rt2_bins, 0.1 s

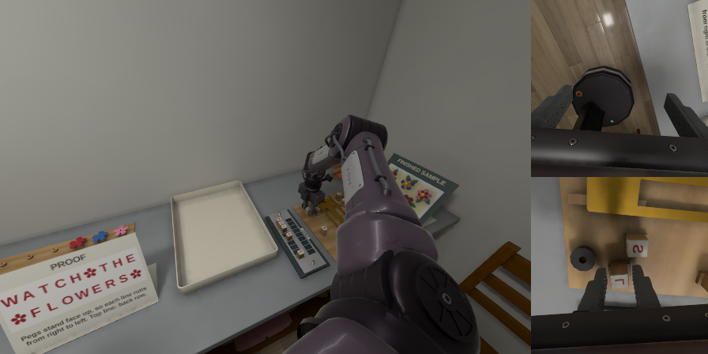R 395 -680 35, 0 0 -100, -96 26 0, 30. L 444 267 292, 0 0 -100, 67 -75 0, 110. Base. Camera 113 -68 667, 54 -61 -58, -75 -66 0

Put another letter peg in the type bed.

0 128 128 128 128 128 128 255 128 128 128 128 128 128 0 128 128 128
